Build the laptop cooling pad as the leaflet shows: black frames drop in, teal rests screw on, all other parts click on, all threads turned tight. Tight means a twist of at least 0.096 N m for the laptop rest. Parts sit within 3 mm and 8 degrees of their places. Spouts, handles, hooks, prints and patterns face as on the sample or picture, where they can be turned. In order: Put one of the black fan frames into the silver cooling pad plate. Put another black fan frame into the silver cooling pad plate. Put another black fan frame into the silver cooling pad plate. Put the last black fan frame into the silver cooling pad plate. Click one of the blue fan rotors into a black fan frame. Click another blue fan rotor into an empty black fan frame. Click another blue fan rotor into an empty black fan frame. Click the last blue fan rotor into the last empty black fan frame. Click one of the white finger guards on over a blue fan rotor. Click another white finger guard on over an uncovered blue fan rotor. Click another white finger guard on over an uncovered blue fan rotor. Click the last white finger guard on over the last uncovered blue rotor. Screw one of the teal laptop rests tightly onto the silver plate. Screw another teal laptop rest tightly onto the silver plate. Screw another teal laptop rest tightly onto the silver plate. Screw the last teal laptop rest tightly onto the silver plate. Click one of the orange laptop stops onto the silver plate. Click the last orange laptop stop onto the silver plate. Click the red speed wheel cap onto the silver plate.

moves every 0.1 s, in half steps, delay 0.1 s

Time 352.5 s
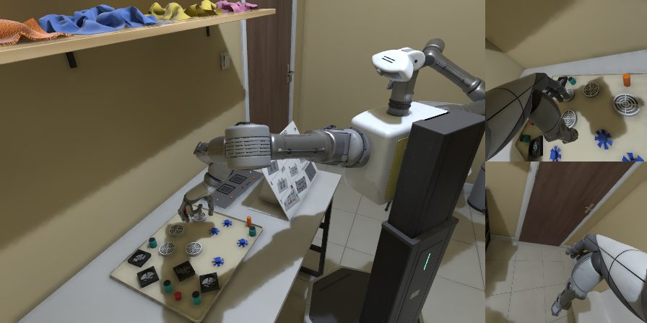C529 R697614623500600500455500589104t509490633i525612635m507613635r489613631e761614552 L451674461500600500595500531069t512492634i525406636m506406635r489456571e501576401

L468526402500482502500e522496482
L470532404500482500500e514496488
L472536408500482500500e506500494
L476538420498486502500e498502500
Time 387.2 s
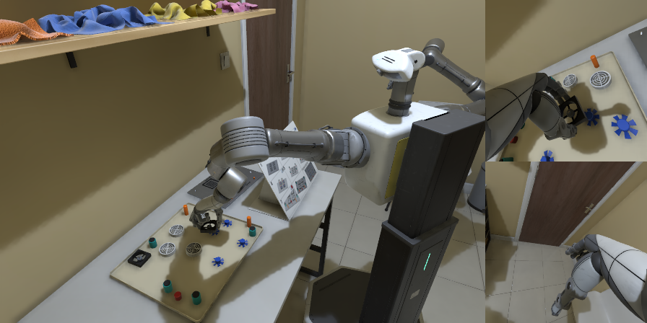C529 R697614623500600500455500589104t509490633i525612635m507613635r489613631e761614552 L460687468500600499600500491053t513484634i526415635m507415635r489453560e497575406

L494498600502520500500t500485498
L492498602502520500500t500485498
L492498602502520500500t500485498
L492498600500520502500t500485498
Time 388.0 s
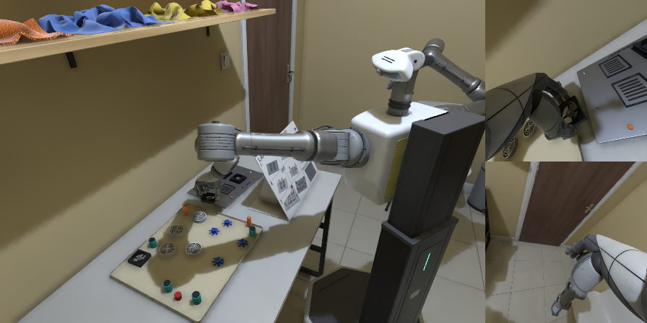C529 R697614623500600500455500589104t509490633i525612635m507613635r489613631e761615552 L456687513500600499593500462053t513484634i526415635m507415635r489453560e478587432

L492500600502516502500t500485498
L494504600502514502500t500485498
L492506598502514500500t500485498
L494508588502512500500t500485498
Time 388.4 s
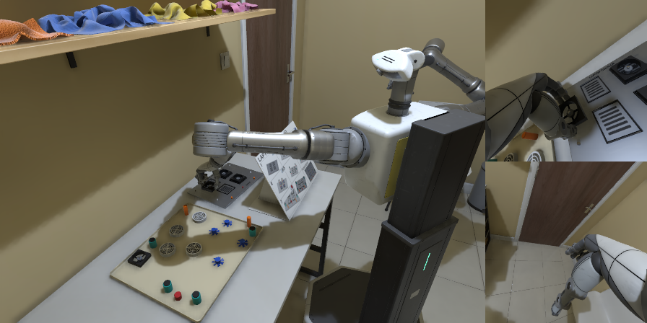C529 R697614623500600500455500589104t509490633i525612635m507613635r489613631e762615552 L454688536500600500587500451053t513484634i526415635m507415635r489453560e473592449

L494510574502510502500t500485498
L496516556t500485498e496518558
L498520538502502500500t500485498
L498518518t500485498
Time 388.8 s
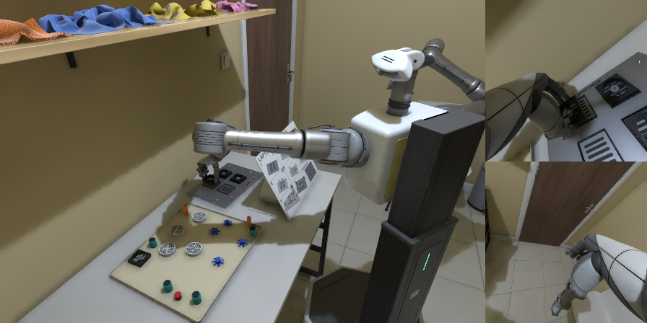C529 R697614623500600500455500589104t509490633i525612635m507613635r489613631e762615551 L453691553500600500583500445053t513484634i526415635m507415635r489453560e471597463

L498514504t500485498
L500508498t500485498
L502504498t500485498
Lt500485498
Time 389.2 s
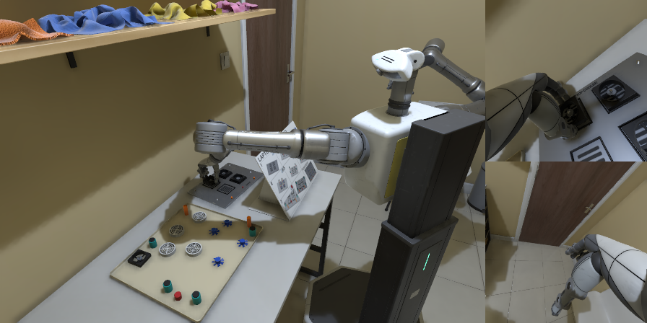C529 R697614623500600500455500589104t509490633i525612635m507613635r489613631e762615551 L453694556500600501583500444053t513484634i526415635m507415635r489453560e471599466

L500500498t500485498
Lt500485498
Lt500485498
Lt500485498
Lt500485498
Lt500485498
Lt500485498
Lt500485498
Lt500485498
Lt499485498
Lt499485498
Lt499485498
Lt499484498
Lt499484498
Lt499484497
Lt499484497
Lt499485497
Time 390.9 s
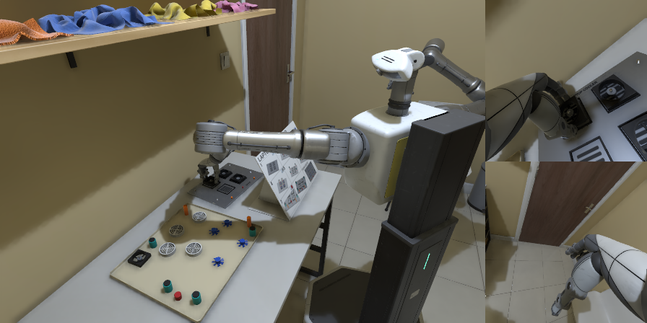C529 R697614623500600500455500589104t509490633i525612635m507613635r489613631e762615551 L453695556500600501583500444053t513484634i526415635m507415635r489453560e471599466

L502500496t499485498
L502504496t499485498
L502506498t499485498
L502506498t499484498
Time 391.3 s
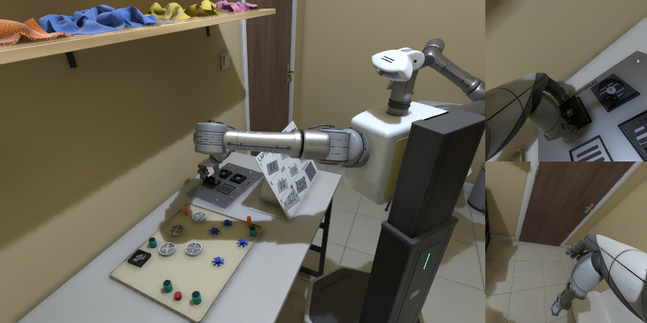C529 R697614623500600500455500589104t509490633i525612635m507613635r489613631e762615551 L453695556500600501583500444053t513485634i526415635m507415635r489453560e471599466

L500506498t499484498
L500504498t499485498
L500502498t499485498
Lt499485498
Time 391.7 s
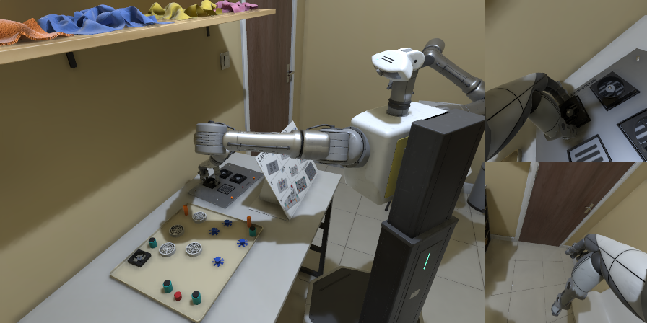C529 R697614623500600500455500589104t509490633i525612635m507613635r489613631e762615551 L453697556500600501583500444053t513485634i526415635m507415635r489453560e471600467

L500502498t499484498
Lt499485498
Lt499485498m500507499
Lt499485498
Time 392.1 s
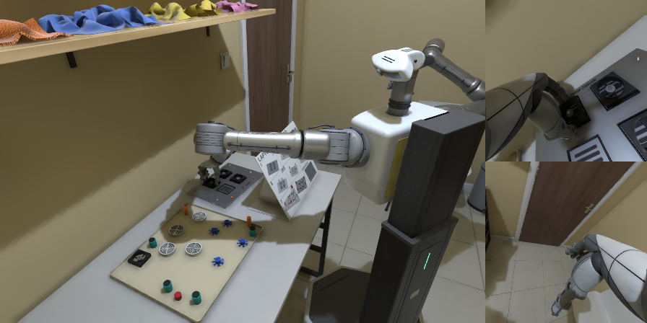C529 R697614623500600500455500589104t509490633i525612635m507613635r489613631e762615551 L453697556500600501583501444053t513485634i526416635m507415635r489453560e471600467

Lt499484498
Lt499484498
Lt499491499i500504499m500504499
Lt500499500i500501500m500501500
Lt500501500i500499500m500499500
hold
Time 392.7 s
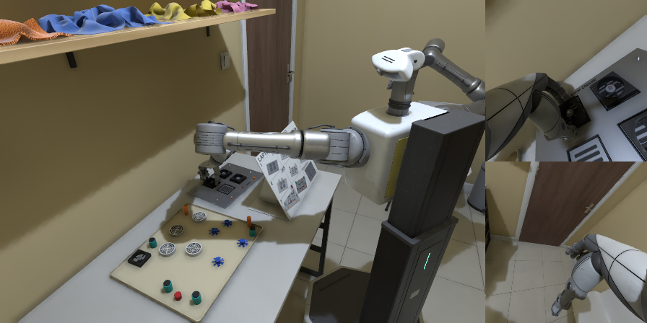C529 R697614623500600500455500589104t509490633i525612635m507613635r489613631e762615551 L453697556500600501583501444055t513486634i526415635m507415635r489453560e471600467

Lt500501500i500499500m500498500
Li500499500
L502490498t499504500i500495500m500495500
L500474496t499506500i500493500m500493500r500502505
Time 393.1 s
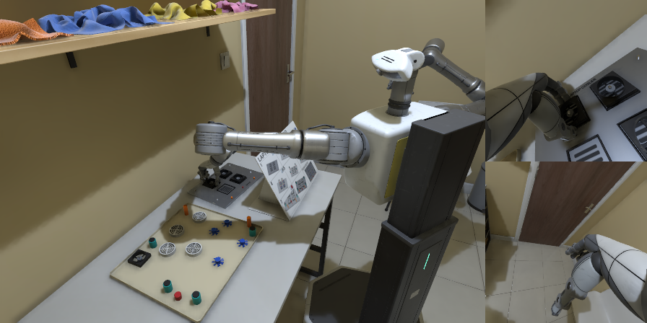C529 R697614623500600500455500589104t509490633i525612635m507613635r489613631e762615551 L453697556500600501583500444058t512487634i526414635m507413635r489453560e471600467

L494462486500498500500t499504500r500503507
L484460462500492500500r500503507
L472466436500482500500r500501506
L462474416500474500500
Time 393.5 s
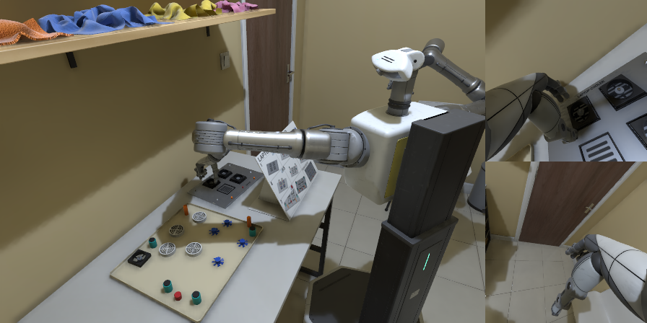C529 R697614623500600500455500589104t509490633i525612635m507613635r489613631e762615552 L450690550500600501586501448069t512492634i526407635m507406635r489456567e471597462

L456484406498466500500r500500503
L458490408498464500500
L460494414500464500500
L460496416500462500500
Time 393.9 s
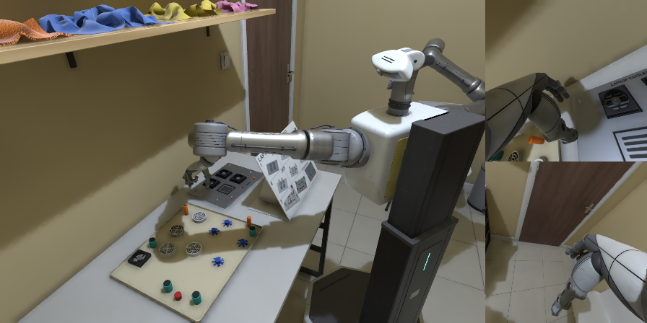C529 R697614623500600500455500589104t509490633i525612635m507613635r489613631e762615551 L441687531500600500596500471069t512492634i526407635m507406635r489456571e473592449

L464498418498462500500
L466498422498462500500
L466498426500462500500
L466498426500464500500
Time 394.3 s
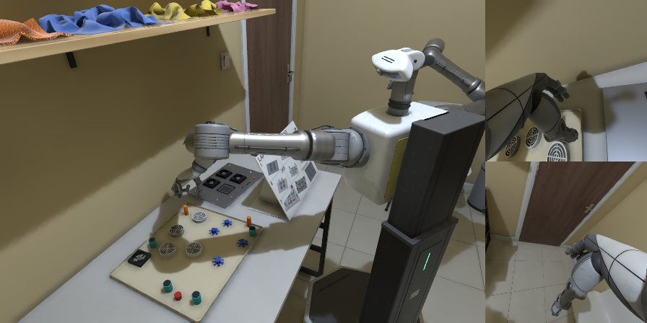C529 R697614623500600500455500589104t509490633i525612635m507613635r489613631e762615552 L433686513500600500600500500069t512492634i526407635m507406635r489456571e475590441

L466498428498464500500
L468500428498462500500
L468500428500462500500
L466498428500464500500
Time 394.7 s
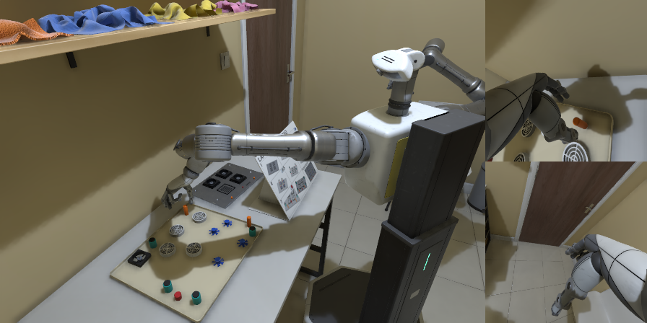C529 R697614623500600500455500589104t509490633i525612635m507613635r489613631e762615552 L425687498500600500596500528069t512492634i526407635m507406635r489456571e476589436

L468498428498464500500
L468498426498462502500
L466498426500464502500
L466498424500464500500
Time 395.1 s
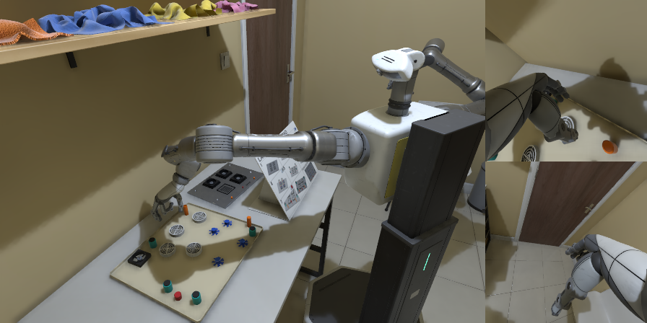C529 R697614623500600500455500589104t509490633i525612635m507613635r489613631e762615552 L418687482500600500584500554069t512492634i526407635m507406635r489456571e477589433

L464498422500462500500
L464498418498462500500
L462498414498464500500
L460500408500464500500e496504506
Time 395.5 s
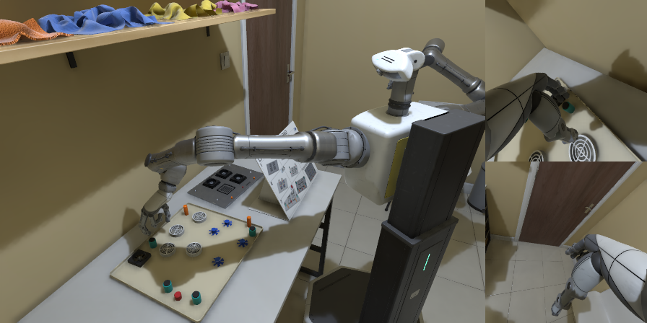C529 R697614623500600500455500589104t509490633i525612635m507613635r489613631e762615552 L410687464500600500566500575069t512492634i526407635m507406635r489456571e478589431

L460502410500466502500
L462506420500472502500
L470514432500480500500
L480520452498488502500
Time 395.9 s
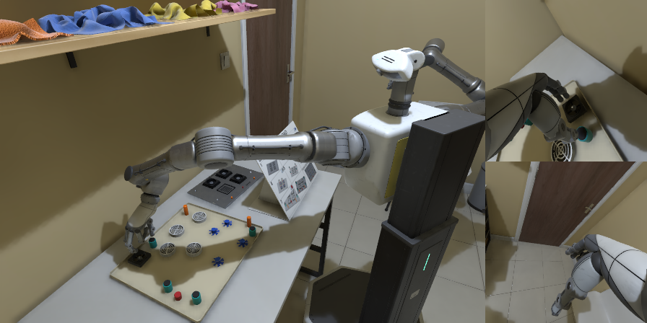C529 R697614623500600500455500589104t509490633i525612635m507613635r489613631e762615552 L401688446500600500546499589069t512492634i526407635m507406635r489456571e477591432

L488522472498494502500
L496520486
L500514494
L502508498
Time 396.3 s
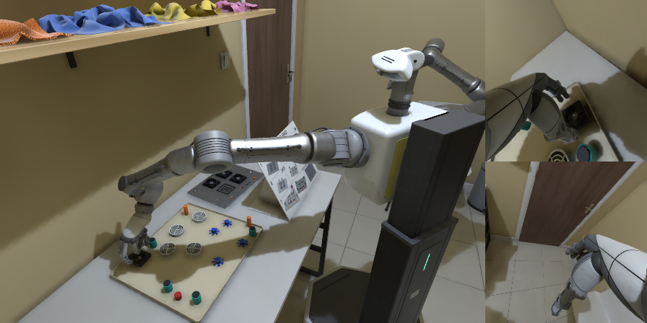C529 R697614623500600500455500589104t509490633i525612635m507613635r489613631e762615552 L398693440500600500542500591069t512492634i526407635m507406635r489456571e476595434

L502502500
hold
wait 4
L504496500
hold
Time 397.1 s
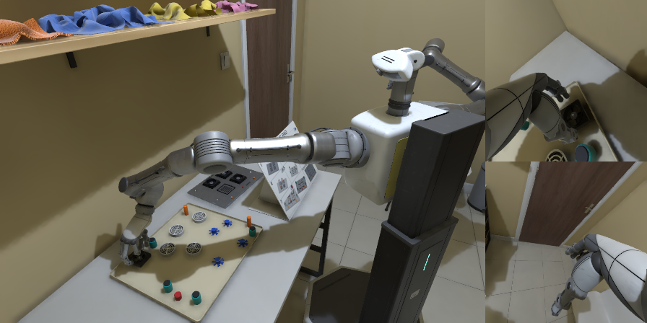C529 R697614623500600500455500589104t509490633i525612635m507613635r489613631e762615552 L398694440500600500542501591069t512492634i526407635m507406635r489456571e475596434

L502498500
hold
hold
L502506498
L502514496
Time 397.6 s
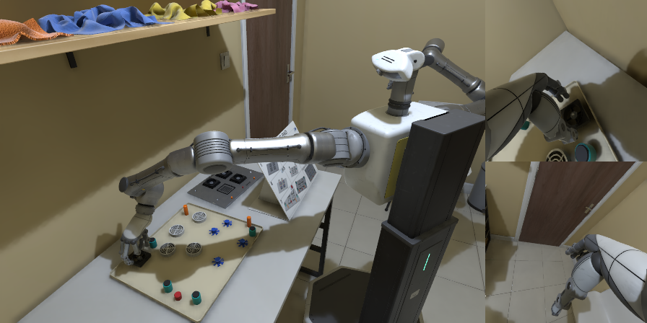C529 R697614623500600500455500589104t509490633i525612635m507613635r489613631e762615552 L398694441500600500542501591069t512492634i526407635m507406635r489456571e475595434

L500518496
L500516498
L502512500
L502506500
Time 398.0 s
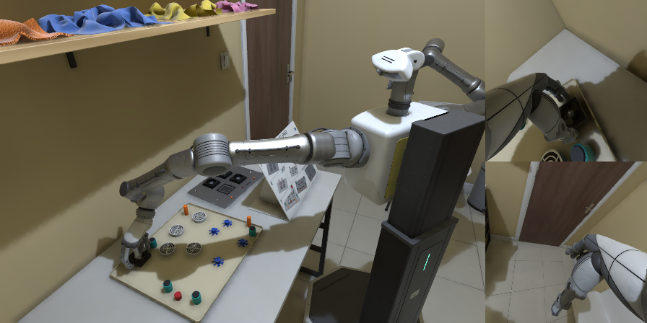C529 R697614623500600500455500589104t509490633i525612635m507613635r489613631e762615552 L398698440500600499542501591069t512492634i526407635m507406635r489456571e475598435

L502502498
L502500498
hold
hold
Lt500498500i500502500m500502500
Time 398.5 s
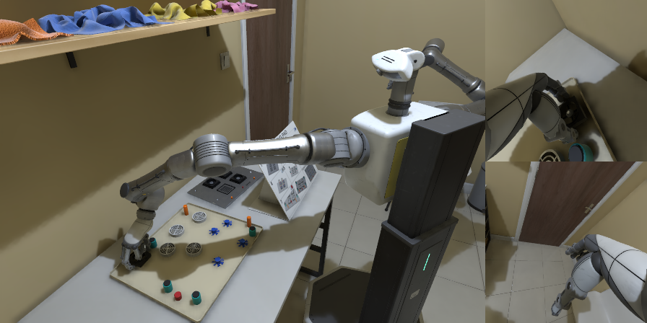C529 R697614623500600500455500589104t509490633i525612635m507613635r489613631e762615552 L398699440500600500542501591069t512492634i526407635m507406635r489456571e474599436

Lt501494500i500506500m500505500
Lt501491500i500509500m500508500
Lt501495500i500505500
Lt501496500i500505500m500505500
Lt500501500i499500500m500505500
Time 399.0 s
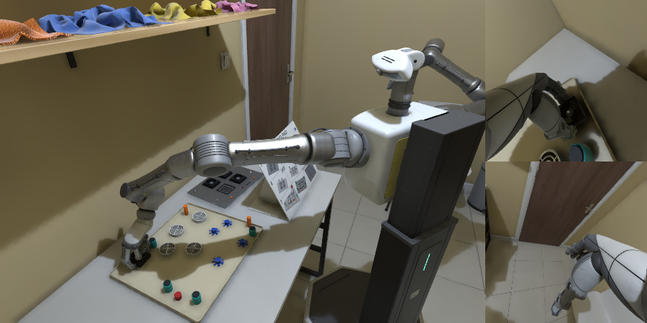C529 R697614623500600500455500589104t509490633i525612635m507613635r489613631e762615552 L398699440500600500542501591056t513486634i526414635m507414635r489456571e474599436

Lt500495500i499502500m500502500
Lt501489499i499504500m500503499r500500497
Lt501483498i500507499m500504498
Lt501485498m500506498r500500497
L502496500t501485498i500509499m500508499r500500497
L502482500t501486498i499509499r500500497
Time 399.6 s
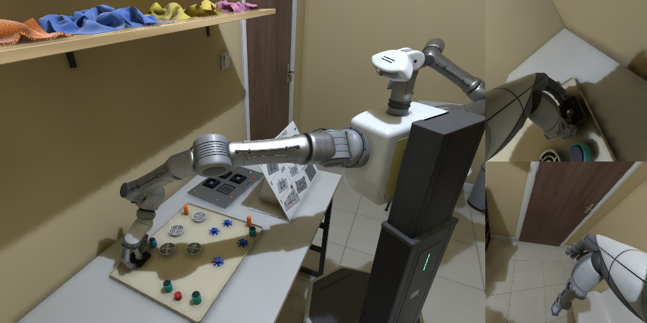C529 R697614623500600500455500589104t509490633i525612635m507613635r489613631e762615552 L398699440500600500542501591053t513484634i526415635m507414635r489456568e474599436

L504464502t501485498m499508499r500500497
L510448510t501485498r500499497
L518438522t501485498r500499497
L534442546502502500500t501485498r500499497
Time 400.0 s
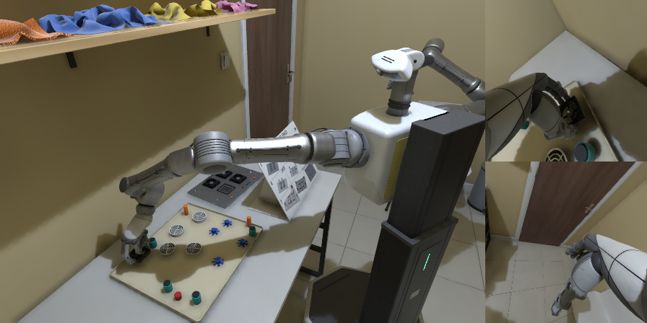C529 R696614623500600500455500589104t509490633i525612635m507613635r489613631e762615552 L399693441500600499542501591053t513484634i526415635m507415635r489456565e476595433

L550452566t501485498r500499497
L558472578500504500500t501485498
L560490582t501485498r500499499
L560498584500504498500t501485498r500499499
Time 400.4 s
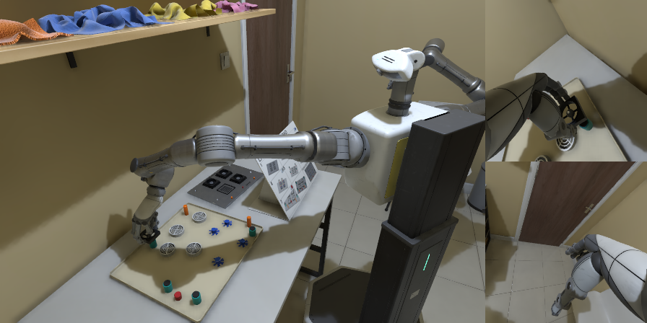C529 R697614623500600500455500589104t509490633i525612635m507613635r489613631e762614552 L408683454499600500544500590053t513484634i525415635m507415635r489455561e478588430

L562498584500504498500t501485498
L562500584500504498500t501485498
L562498584500504498500t501485498
L562500584500504498500t501485498
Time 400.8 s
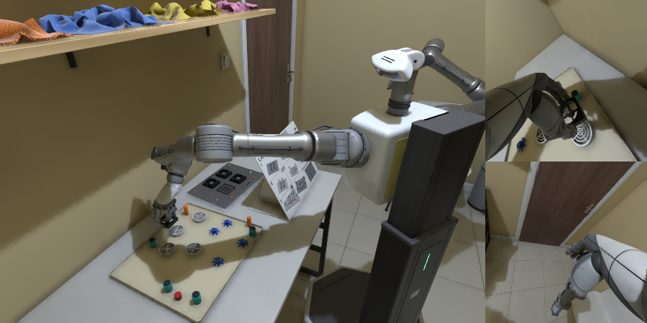C529 R697614623500600500455500589104t509490633i525612635m507613635r489613631e761614552 L421683473499600500547501588053t513484634i525415635m507415635r489454560e477589434

L562500584500504498500t501485498e486506548
L562500584500504498500t501485498
L560498584500504500500t500485498
L560498582500504500500t500485498
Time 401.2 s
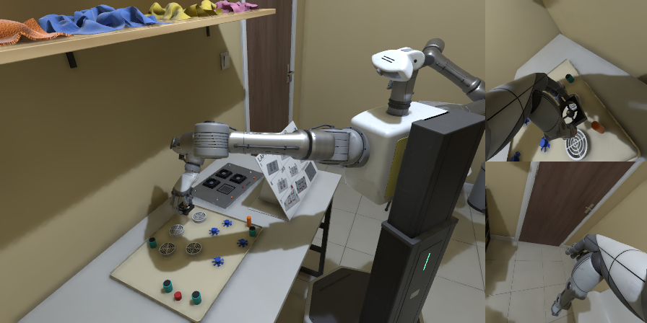C529 R697614623500600500455500589104t509490633i525612635m507613635r489613631e762614552 L435683491500600500550501587053t513484634i525415635m507415635r489454560e474591444

L560498582502504498500t500485498
L560498584502504498500t500485498
L562500582500504500500t500485498
L562502582500504500500t500485498
